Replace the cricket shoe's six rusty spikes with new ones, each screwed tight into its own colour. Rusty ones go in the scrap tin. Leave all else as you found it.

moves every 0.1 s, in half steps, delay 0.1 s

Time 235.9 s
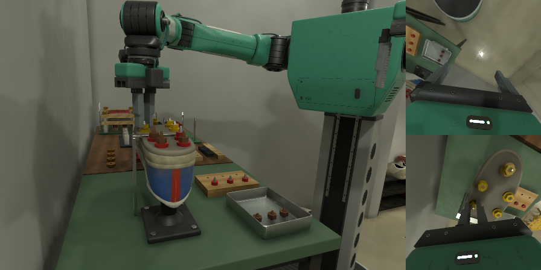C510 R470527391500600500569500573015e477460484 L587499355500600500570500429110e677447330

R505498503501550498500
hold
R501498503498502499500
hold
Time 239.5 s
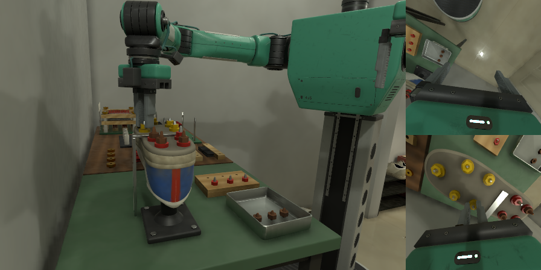C510 R470527391500600500586500449015e476467485 L587499355500600500570500429110e677446330

hold
R501498503500550500500
R501498503500600500500
R501498503500618500500e503494495
R501498503498620499500
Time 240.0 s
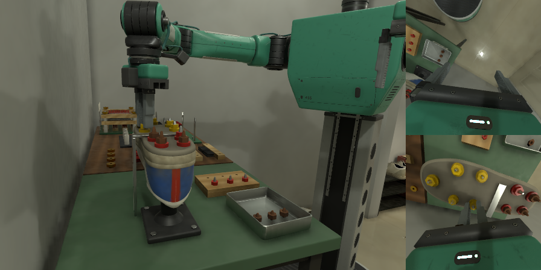C510 R470527391500600500563500422015e476467485 L587499355500600500570500429110e677446330

R500498504498622499500
R500498504499622497500
R500498504499622497500
R500498504500622500500
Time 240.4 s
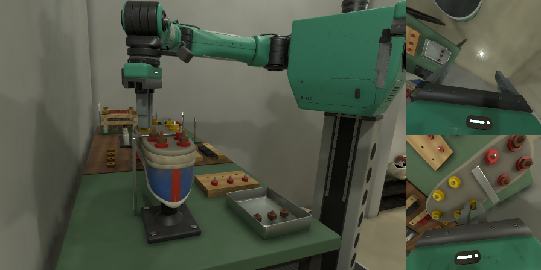C510 R470527390500600500479500402015e476466485 L587499355500600500570500429110e677447330

R499498506500620500500e503492495
R499498506498620499500
R501498507501622498500
R501498507501622498500
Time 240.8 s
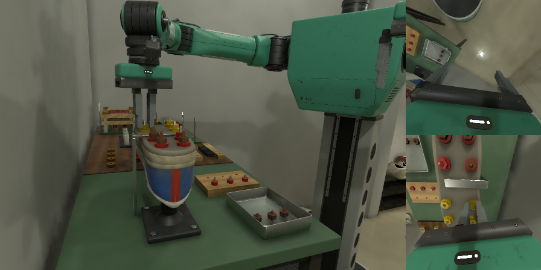C510 R470527390500600500410500455015e477465485 L587499355500600500570500429110e677447330

R501498507501622498500
R503498508501622498500
R503498508499620497500e502490496
R504498506499620497500
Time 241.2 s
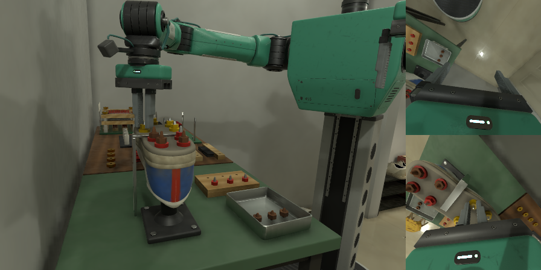C510 R470527390500600500410500543015e477464484 L587499355500600500570500429110e677447330

R504498506501622498500
R504498506501622498500
R504498506499620497500
R505498504499620497500
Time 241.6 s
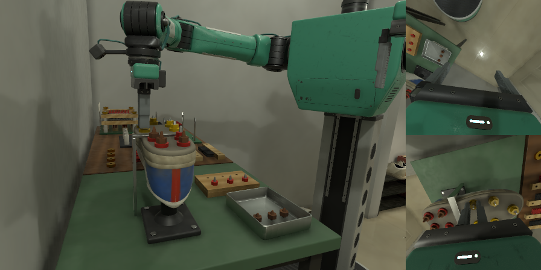C510 R470527390499600500477500597015e477462484 L587499355500600500570500429110e677447330

R505498504499622497500
R505498504499618497500
R505498504499604497500
R505498503499584497510
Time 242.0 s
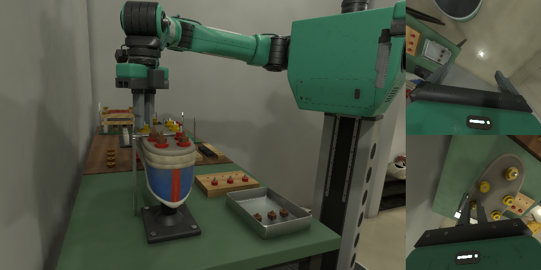C510 R470527391499600500561501579015e477461484 L587499355500600500570500429110e677447330

R505498503499548497500
R503498504498516499500
hold
R500498500500500500500
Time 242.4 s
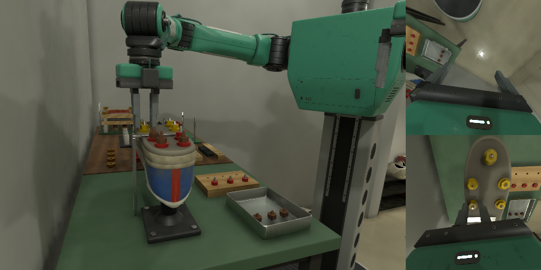C510 R470527391500600500587500549025e477461485 L587499355500600500570500429110e677447330

R500498500
hold
hold
R501498503500450500500e502500496
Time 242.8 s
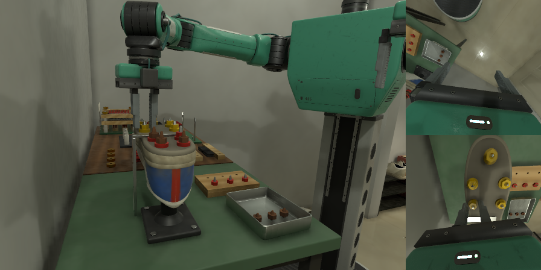C510 R470527391500600500587500549025e477461484 L587499355500600500570500429110e677447330

R501498503500400500500
R501498503500382500500
R501500503499380502500
R501498503499378502500
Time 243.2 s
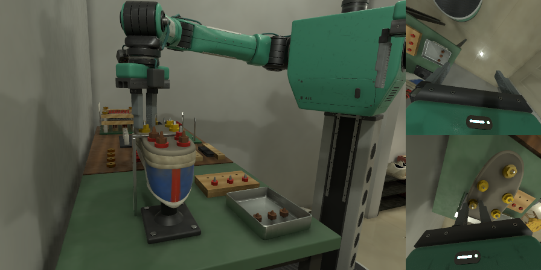C510 R470527391500600500546500589025e477462484 L587499355500600500570500429110e677447330

R501498503501378503500
R501498503501378503500
R501498503500380500500e502502496
R501498503500380500500
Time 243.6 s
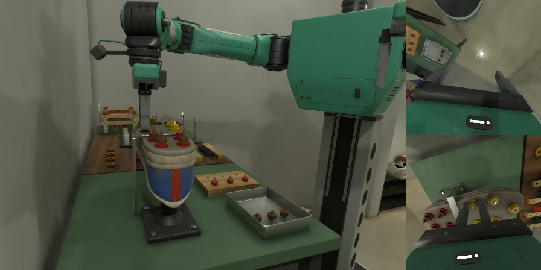C510 R470527391500600500459500591025e477464484 L587499355500600500570500429110e677447330

R501498503499378502500
R501500503499378502500
R501498503500380500500
R501498503502380501500
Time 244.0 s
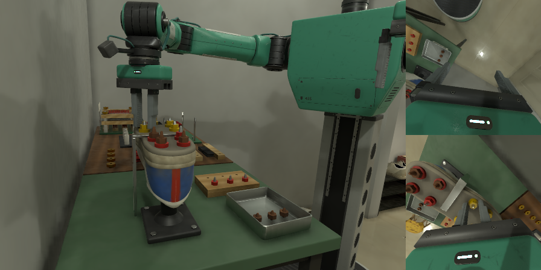C510 R470527391500600500403500525025e477464485 L587499355500600500570500429110e677447330

R501498503499378502500
R501498503499378502500
R501498503500380500500e502504496
R501498503502380501500
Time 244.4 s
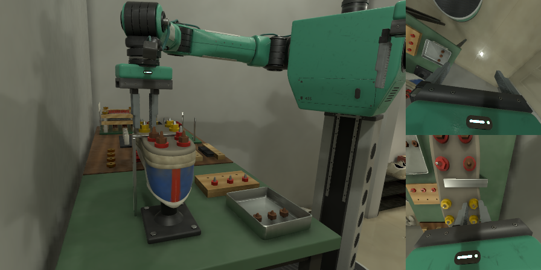C510 R470527391500600500420500440025e476466485 L587499355500600500570500429110e677447330

R501498503501378503500
R502498501499378502500
R501498503500380500500
R501498503500380500500
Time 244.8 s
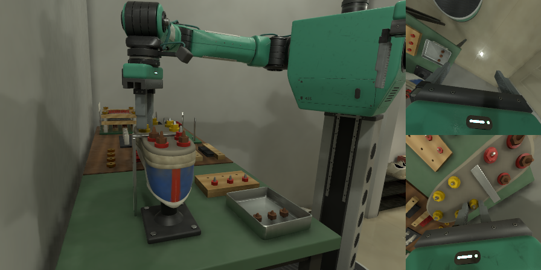C510 R470527391500600500497500400025e476466485 L587499355500600500570500429110e677447330

R501498503500382500500e502502492
R501498503501396503500
R501498503501416503500
R502498501500450500500
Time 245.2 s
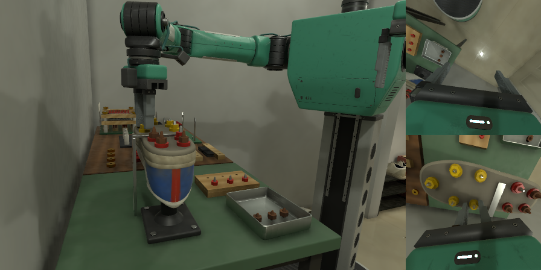C510 R470527391500600500573500431025e476467485 L587499355500600500570500429110e677446330

R499498502500482500475
hold
R501498503
hold
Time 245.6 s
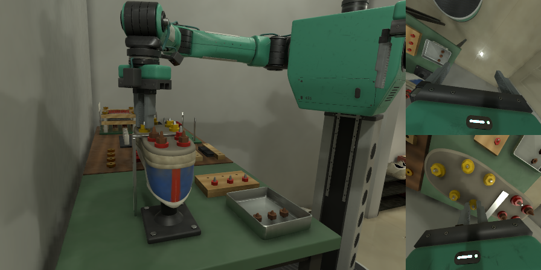C510 R470527391500600500586500449015e476467485 L587499355500600500570500429110e677447330

hold
hold
R501498503500546500500
R501498503498592499500
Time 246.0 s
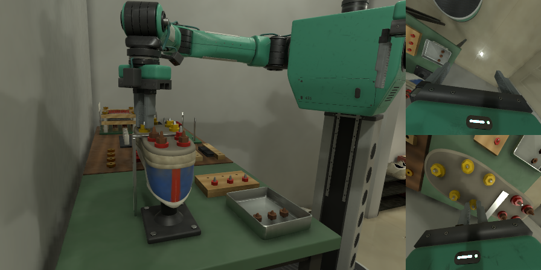C510 R470527391500600500584500446015e476467485 L587499355500600500570500429110e677447330

R501498503498610499500
R501498503498612499500e502494496
R500498504499612497500
R500498504499612497500
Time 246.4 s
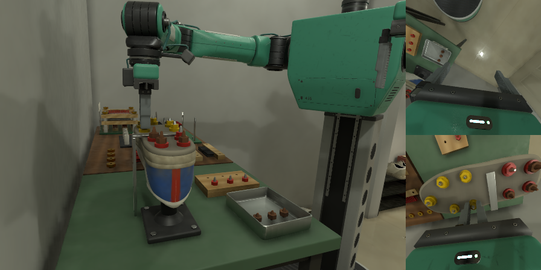C510 R470527391500600500519500402015e476466485 L587499355500600500570500429110e677447330

R500498504501612498500
R500498504500612500500
R500498504500614500500
R499498506498612499500
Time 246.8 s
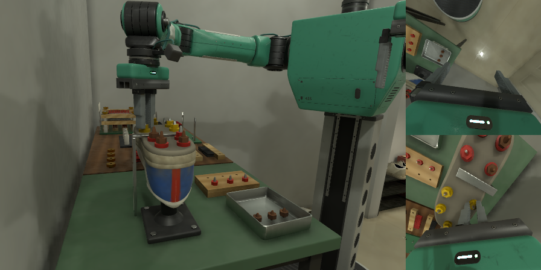C510 R470527390500600500440500420015e477466484 L587499355500600500570500429110e677447330

R501498507498612499500e501494494
R501498507501612498500
R501498507501612498500
R501498507501612498500
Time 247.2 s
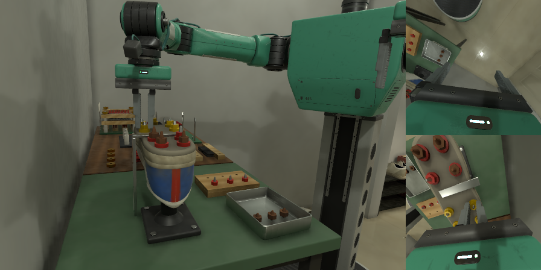C510 R470527390500600500400500490015e477465484 L587499355500600500570500429110e677447330

R503498508501612498500
R503498508501612498500
R504498506499612497500e502496496
R504498506499608497500
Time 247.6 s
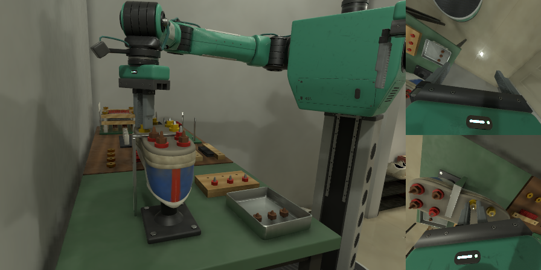C510 R470527390500600500425500567015e477464484 L587499355500600500570500429110e677447330

R504498506501586498500
R504498506501560498500
R504498506501542498500
R504498506501534498500
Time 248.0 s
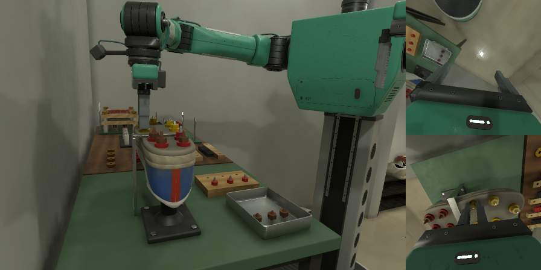C510 R470527390499600500474500596015e477463485 L587499355500600500570500429110e677447330

R505498504501532498500
R505498504501532498500
R505498504499532497500
R505498504499532497500
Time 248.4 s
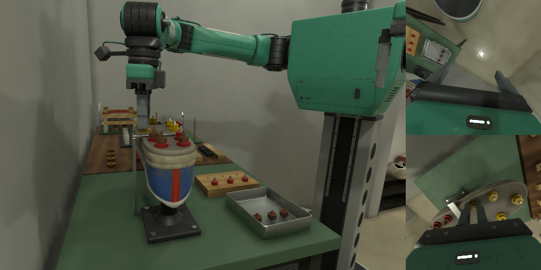C510 R470527391499600500498500600015e477463484 L587499355500600500570500429110e677447330

R505498504501530498500
R505498504501530498500e503494493
R505498504501532498500
R505498504501530498500
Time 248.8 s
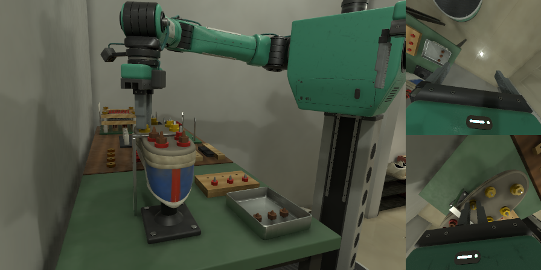C510 R470527391500600500521500598015e477462484 L587499355500600500570500429110e677447330

R505498504501522498500
R505498504500516500500
R501498503500498500500
hold
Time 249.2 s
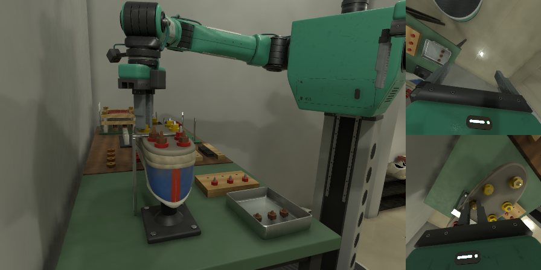C510 R470527391499600500533500594015e477462484 L587499355500600500570500429110e677447330

hold
hold
hold
R501498503500500500510
hold
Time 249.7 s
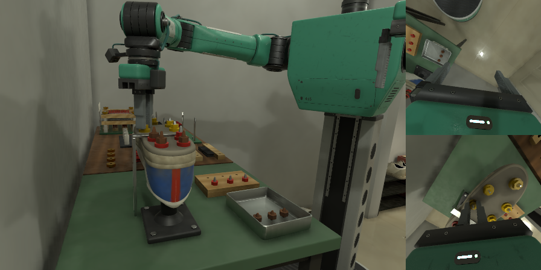C510 R470527391500600500530500595017e477462484 L587499355500600500570500429110e677447330

hold
hold
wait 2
R502478501500508500500
R507460494498516499500
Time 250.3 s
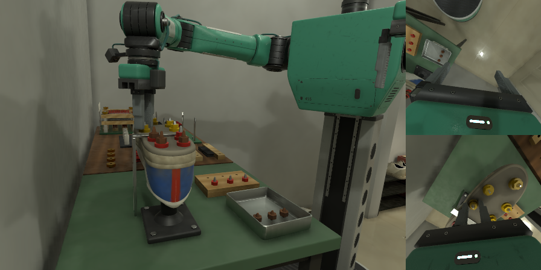C510 R470527391500600500531500595025e477462484 L587499355500600500570500429110e677447330

R521452466498524499500
R535460437500530500503
R542484420500532500500
R541512424500532500500
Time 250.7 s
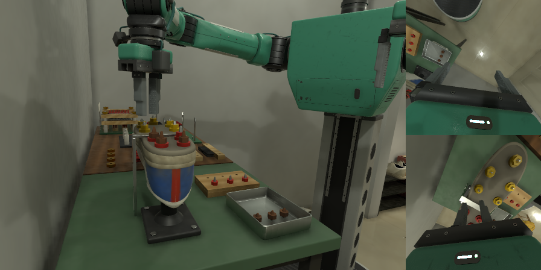C510 R475518381500600500549500587028e480458477 L587499355500600500570500429110e677447330

R526528450500528500500
R512530479500520500500
R504526497498510499500
R501518503
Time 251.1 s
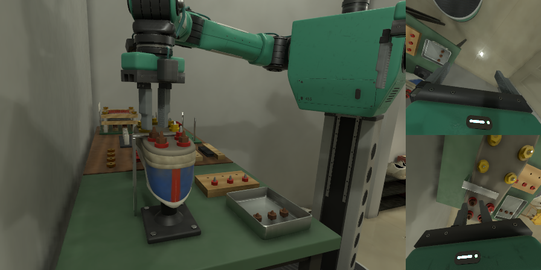C510 R480524371500600501563499577028e486461465 L587499355500600500570500429110e677447330

R499508502
hold
R501498503
hold
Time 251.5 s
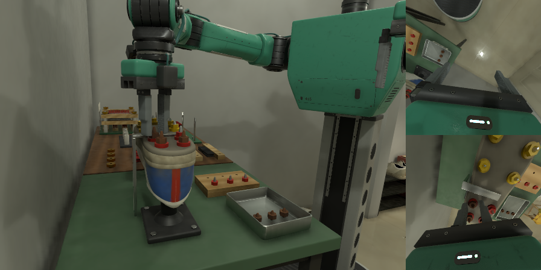C510 R480526371500600500564500577028e486462465 L587499355500600500570500429110e677447330

hold
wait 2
R498502504
R496506503499502502472
hold
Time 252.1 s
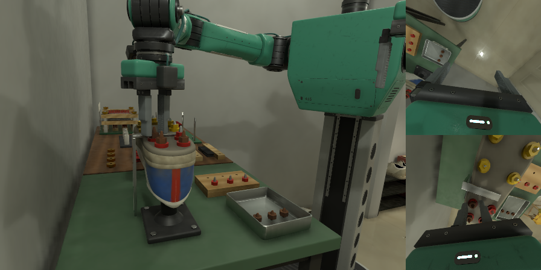C510 R479527371500600500564500577028e485462465 L587499355500600500570500429110e677447330

R501502503500500500500
hold
hold
hold
R503500504500476500500
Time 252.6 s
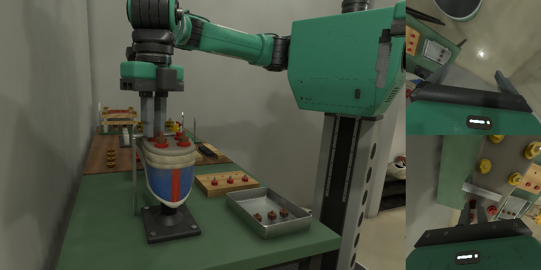C510 R479527371500600500564500577015e486462465 L587499355500600500570500429110e677447330

R503500504500448500500
R503500504502418501500
R503500504502392501500
R502500505500378500500
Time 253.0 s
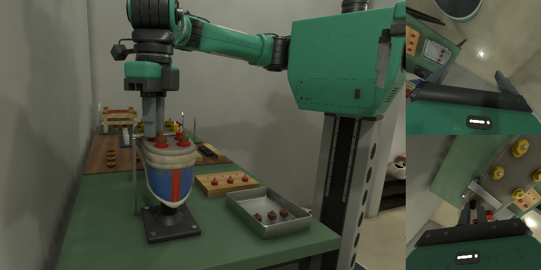C510 R479527371500600500525500597015e486463465 L587499355500600500570500429110e677447330

R502500505500376500500
R502500505502378501500
R502500505501378503500
R502500505499376502500
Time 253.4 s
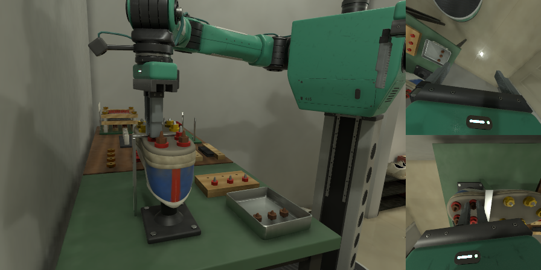C510 R479527371500600500440500580015e485465465 L587499355500600500570500429110e677447330

R502500505500378500500
R501500507502378501500e503502493
R501500507502378501500
R501500507502376501500
